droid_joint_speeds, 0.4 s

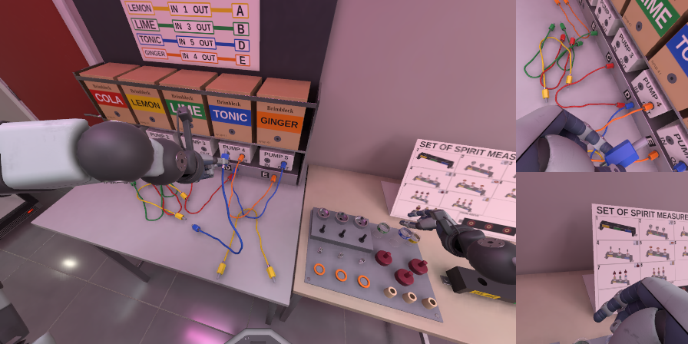R joints 139 112 65 137 75 29 -3, 409 -414 191, 52 37 -77, 57 -82 -1, 17, tips 13 19 105, 13 59 105, 6 36 62, -8 34 56. L joints 140 37 74 128 69 1 102, 485 91 329, 57 -69 -44, -33 -69 64, 6, tips 12 -27 105, 13 -53 106, 5 -38 53, -8 -36 47. Torso joints 813. Base. Head 0 45. Camera 134 -2 649, 71 0 -71, 0 -100 0

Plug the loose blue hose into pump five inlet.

[0.00, 0.00, 0.00, 0.00, 0.00, 0.00, 0.00, 0.79, 0.000, 0.000, 0.000, 0.000, 0.000, 0.000, 0.000, 0.000, 0.000, 0.000, 0.000, 0.000, 0.00, 0.00, 0.00, 0.00, 0.00, 0.00, 0.00, 1.00, -0.001, 0.001, 0.000, -0.001, -0.001, 0.000, 0.000, 0.000, 0.004, 0.000, 0.001, 0.003, 0.000, 0.000, 0.000, 0.000, 0.00, 0.00]
